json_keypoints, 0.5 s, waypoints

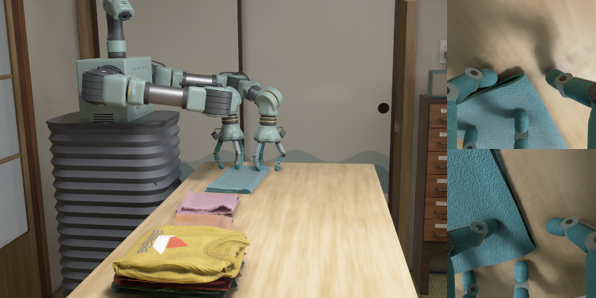R 405 99 840, 6 -9 -99, -53 84 -11, 62, tips 0 -39 147, 34 20 147, -34 20 146. L 527 89 837, -5 -9 -99, 100 -4 -5, 62, tips 0 39 147, 34 -19 147, -34 -20 147. Base. Camera 737 -1786 1290, -19 96 -20, 98 18 -3
{"right": {"points": [398.4, 110.3, 959.3, 427.2, 64.9, 844.5, 383.4, 134.0, 835.6], "thumb": [0.0, -39.1, 146.5], "index": [34.0, 19.6, 146.8], "middle": [-33.9, 19.6, 146.4]}, "left": {"points": [533.6, 99.2, 956.8, 568.1, 86.8, 835.5, 486.3, 90.3, 839.5], "thumb": [0.0, 38.9, 146.8], "index": [33.6, -19.5, 146.8], "middle": [-34.0, -19.6, 147.0]}, "base": [0.0, 0.0, 0.000]}

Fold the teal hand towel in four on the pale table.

{"right": {"points": [397.9, 109.7, 958.3, 427.0, 64.0, 843.6, 383.3, 133.3, 834.5], "thumb": [0.0, -38.9, 146.5], "index": [34.2, 19.6, 146.7], "middle": [-34.0, 19.5, 146.4]}, "left": {"points": [533.1, 99.1, 953.8, 568.2, 86.6, 832.5, 485.8, 90.1, 836.4], "index": [34.2, -19.9, 146.8], "middle": [-34.2, -19.5, 147.0]}, "base": [0.0, 0.2, 0.000]}
